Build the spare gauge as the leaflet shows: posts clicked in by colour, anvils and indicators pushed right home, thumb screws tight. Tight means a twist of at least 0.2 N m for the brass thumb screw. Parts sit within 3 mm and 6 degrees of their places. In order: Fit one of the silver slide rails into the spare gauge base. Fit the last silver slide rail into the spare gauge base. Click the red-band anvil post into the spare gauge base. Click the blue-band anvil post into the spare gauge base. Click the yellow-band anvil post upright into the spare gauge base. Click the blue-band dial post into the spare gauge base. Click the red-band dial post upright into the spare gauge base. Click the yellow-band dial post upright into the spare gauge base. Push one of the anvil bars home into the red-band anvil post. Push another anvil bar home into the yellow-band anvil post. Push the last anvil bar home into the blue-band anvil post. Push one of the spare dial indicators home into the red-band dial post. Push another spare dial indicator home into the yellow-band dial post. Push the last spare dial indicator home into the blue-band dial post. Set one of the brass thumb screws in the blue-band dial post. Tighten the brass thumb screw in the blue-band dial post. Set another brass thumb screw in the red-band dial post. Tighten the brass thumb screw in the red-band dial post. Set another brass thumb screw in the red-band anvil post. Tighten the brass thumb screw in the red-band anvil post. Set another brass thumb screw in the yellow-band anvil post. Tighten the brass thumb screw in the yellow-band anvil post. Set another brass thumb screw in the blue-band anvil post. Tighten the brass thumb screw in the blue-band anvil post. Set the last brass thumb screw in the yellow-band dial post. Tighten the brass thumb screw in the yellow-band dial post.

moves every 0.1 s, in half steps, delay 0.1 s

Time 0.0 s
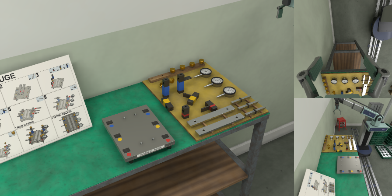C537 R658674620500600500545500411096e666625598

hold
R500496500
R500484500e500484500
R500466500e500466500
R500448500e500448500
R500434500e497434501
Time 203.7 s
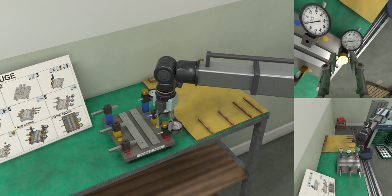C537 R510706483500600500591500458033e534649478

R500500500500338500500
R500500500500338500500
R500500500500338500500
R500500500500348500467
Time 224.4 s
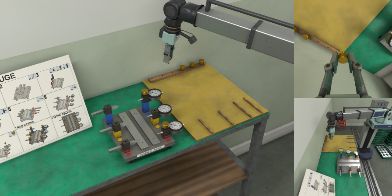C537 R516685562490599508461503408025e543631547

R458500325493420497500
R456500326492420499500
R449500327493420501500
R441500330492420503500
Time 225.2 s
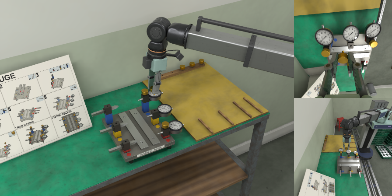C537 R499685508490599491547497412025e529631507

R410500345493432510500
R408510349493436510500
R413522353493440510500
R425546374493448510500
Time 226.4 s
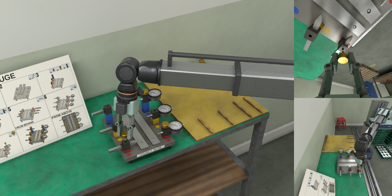C537 R474701467490597478591500458025e505646475

hold
R500506500
R500514500
R500520500
R500520500
R500516500
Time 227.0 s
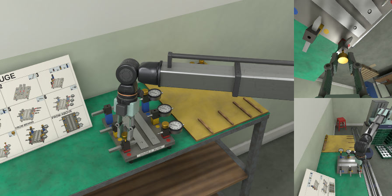C537 R474702467490597478591500458025e505647475

R500514500
hold
hold
hold
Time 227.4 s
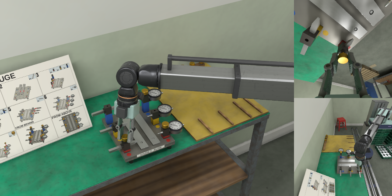C537 R475705467490597478591500458025e505649475

R500502500500546500500
R501502498500594500500
R501500498500632500500
R501500498500646500500
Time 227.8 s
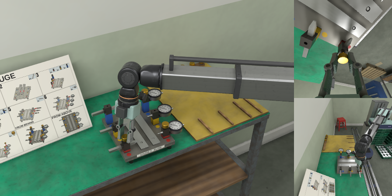C537 R475705467486597481582500442025e507649474

R501500498500650500500
R501500498500652500500
R501500498500652500500
R499500497500652500500
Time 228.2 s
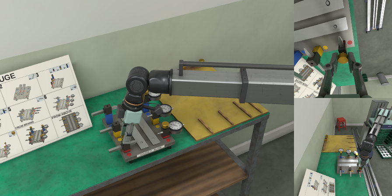C537 R475705467477597497514500401025e513649465

R499500497500652500500
R499500497500652500500
R499500497499652502500
R499502497499652502500
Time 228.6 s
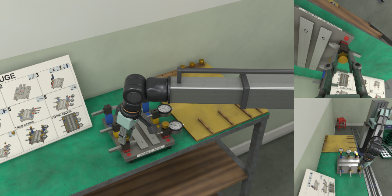C537 R475705466482597516435501424025e510649456

R498502499500652500500
R498502499500652500500
R498502499500652500500
R498502499500650500500
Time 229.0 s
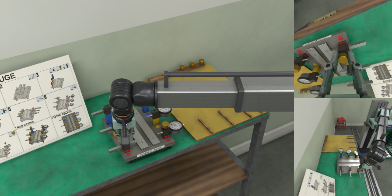C537 R474705466500597524400500497025e499649452

R498502499500650500500
R498502499500650500500
R497502501500652500500
R499502502500644500500
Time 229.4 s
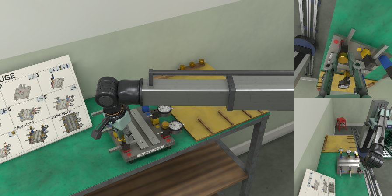C537 R474705466517597516430500572025e489650456

R499500502500606500500
hold
R498500499500524500500
hold
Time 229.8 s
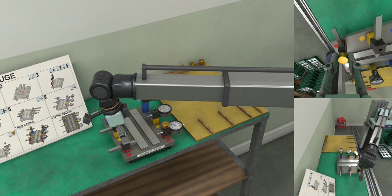C537 R474705467524597503488500599025e485650463

hold
hold
R498502499500486500510
R499502497500466500509
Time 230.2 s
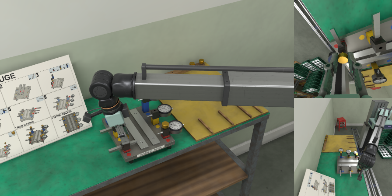C537 R474705467524597502491500600025e485650463

R501502498498424504500
R501502498497386507500
R503500499493356510500
R503498499493344510500
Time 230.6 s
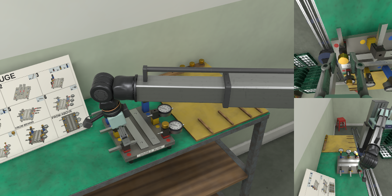C537 R474705466521597508460501592034e487650460

R503500499491340509500
R502500501490340507500
R502500501488338501500
R501500503487338499500
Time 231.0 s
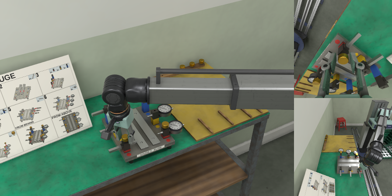C537 R474705466505599515404500529034e497649456

R501500503488338497500
R501500503489338495500
R500500500490338493500
R500500500493340490500
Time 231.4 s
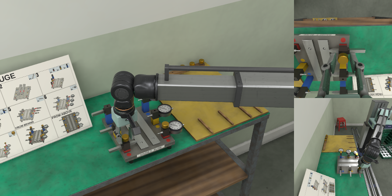C537 R475705467495600507417500444034e502649460

R499500502494340489500
R500500500497340488500
R498500499500338491500
R498500499500338496500
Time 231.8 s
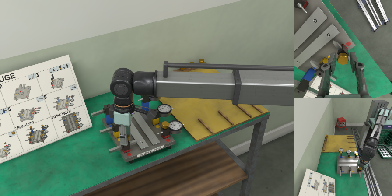C537 R474705467498600500491500400034e500648464

R500500500501338498500
R500500500500338500500
R500500500500338500500
R500500500500338500500
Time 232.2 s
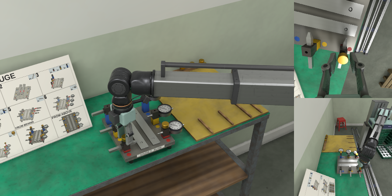C537 R474705467500600500572500431034e499648464

R500500500500340500500
R500500500500340500500
R500500500500340500500
R500500500500338500500
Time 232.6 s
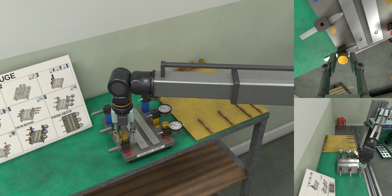C537 R474705467500600500599500513034e499648464

R500500500500338500500
R500500500499348502466
R500500500499402502500
R500500500500468500500
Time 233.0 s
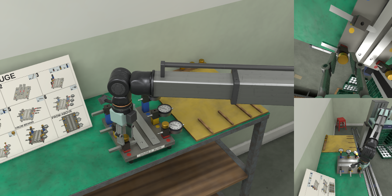C537 R474705467500600500553500585034e499648464

R500500500500548500500
R500502500500606500500
R500502500500642500500
R500502500500656500500
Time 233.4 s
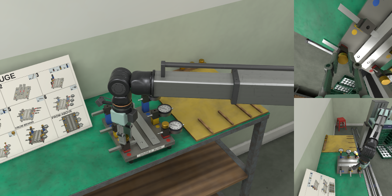C537 R474705467500600500556500583024e499648464

R500502500500660500500
R500502500500662500500
R500502500500662500500
R500502500500662500500
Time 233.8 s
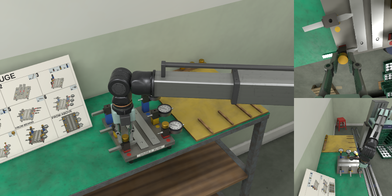C537 R474705467500600500599500511024e499648464

R500502500500662500500
R500502500500662500500
R500502500500662500500
R500502500500662500500
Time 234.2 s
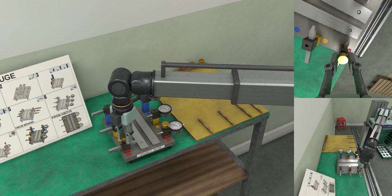C537 R474705467500600500571500429024e499648464

R500502500500662500500
R500502500500662500500
R500502500500662500500
R500502500500662500500
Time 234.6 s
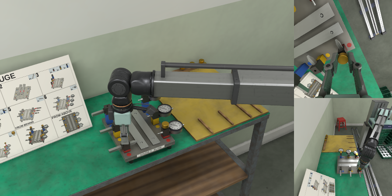C537 R474705467500600500489500401024e499648464

R500502500500662500500
R500502500500662500500
R500502500500662500500
R500502500500662500500
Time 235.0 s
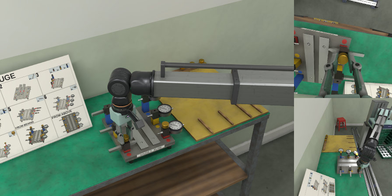C537 R474705467500600500416500446024e499648464

R500502500500662500500
R501502498500662500500
R501502498500662500500
R501502498500662500500
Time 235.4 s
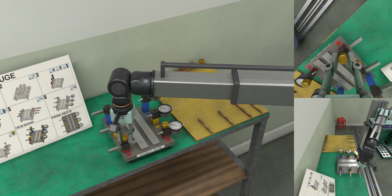C537 R474705467500600500405500532024e499649464

R500502500500662500500
R500502500500654500500
R500502500500614500500
hold
